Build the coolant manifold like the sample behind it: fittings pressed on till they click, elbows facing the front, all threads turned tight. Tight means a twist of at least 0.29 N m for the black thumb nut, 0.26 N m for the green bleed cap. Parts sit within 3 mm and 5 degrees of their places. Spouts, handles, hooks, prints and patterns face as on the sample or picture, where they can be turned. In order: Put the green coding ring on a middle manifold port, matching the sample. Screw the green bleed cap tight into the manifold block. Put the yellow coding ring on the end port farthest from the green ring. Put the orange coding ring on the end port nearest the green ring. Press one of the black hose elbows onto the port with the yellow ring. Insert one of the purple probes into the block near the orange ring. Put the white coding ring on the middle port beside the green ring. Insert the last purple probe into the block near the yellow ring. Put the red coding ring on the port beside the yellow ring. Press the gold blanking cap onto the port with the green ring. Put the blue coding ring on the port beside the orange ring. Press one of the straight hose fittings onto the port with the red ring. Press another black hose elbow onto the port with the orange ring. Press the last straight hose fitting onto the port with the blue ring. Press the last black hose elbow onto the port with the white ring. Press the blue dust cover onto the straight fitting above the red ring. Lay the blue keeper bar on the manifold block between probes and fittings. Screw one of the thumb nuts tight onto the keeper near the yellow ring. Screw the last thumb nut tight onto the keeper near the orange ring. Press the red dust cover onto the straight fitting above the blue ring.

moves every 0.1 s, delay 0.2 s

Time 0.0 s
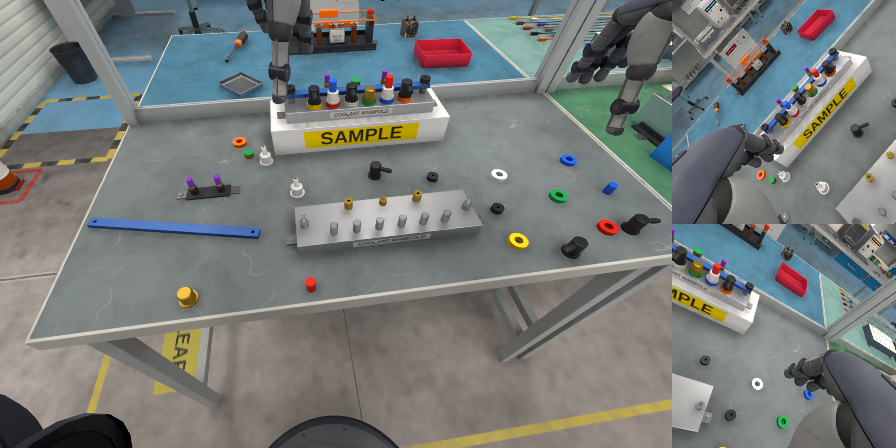C552 R580551338500600500512500599096t515488623i521606624m504606625r487607622l472604602e630542267 L489543338500600500488500401096t515512623i521394624m504394625r487393622l472396602e408518304

hold
R500498500 L500498500
R500494500e500494500 L500494500e500494500
R500489500e500488500 L500489500e500488500
R500484499e500483500 L500484499e500483500
R500479499e500480500 L500479499e500480500
R500474500e499477501 L500475500e501478500
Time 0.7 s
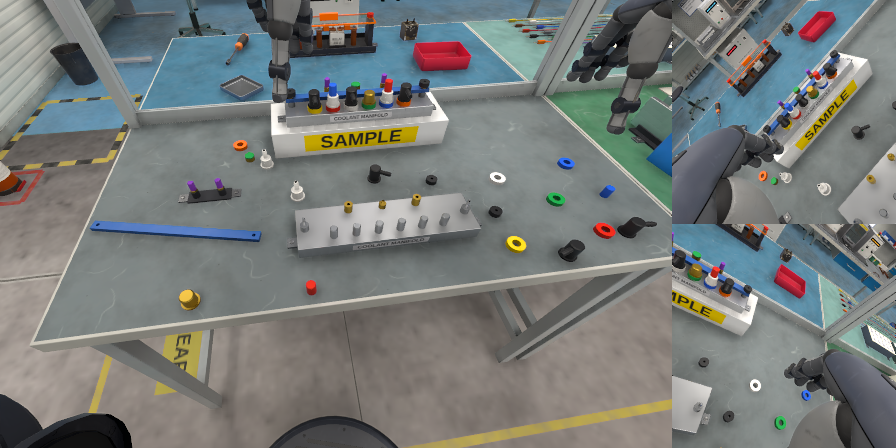C552 R580551338500600500512500599096t515488623i521606624m504606625r487607622l472604602e630542267 L489543338500600500488500401096t515512623i521394624m504394625r487393622l472396602e409518304

R499475500e499478501 L500476500e501478500
R499478500e499479501 L500477500e500479500
R500479500e500479500 L500478500e500479500
R500479500e500479500 L500479500e500479500
R500479500e500479500 L500479500e500479500
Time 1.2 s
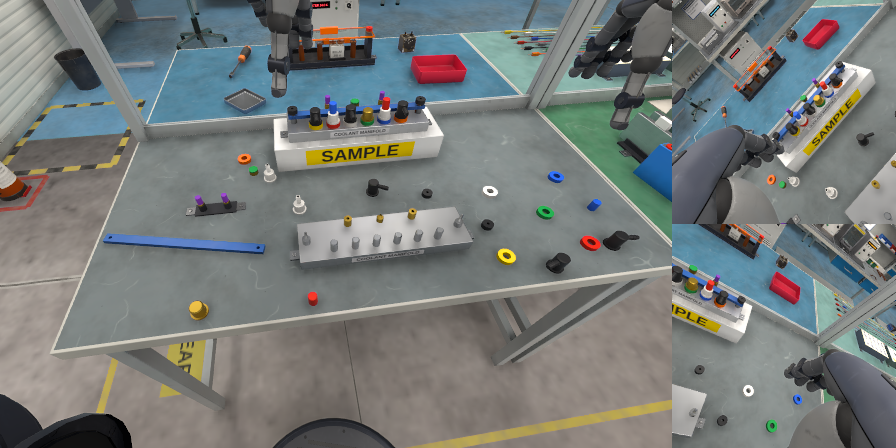C552 R580550338500600500512500599096t515488623i521606624m504606625r487607622l472604602e630542268 L489541338500600500488500401096t515512623i521394624m504394625r487393622l472396602e409518304

R500479500e500479500 L500479500e500479500
R500479500e500479500 L499479499e500479500
R500479499e500479500 L499479499e499479500
R500480499e500479499 L500480500e500479500
R500480500e500480499 L500481500e500480500
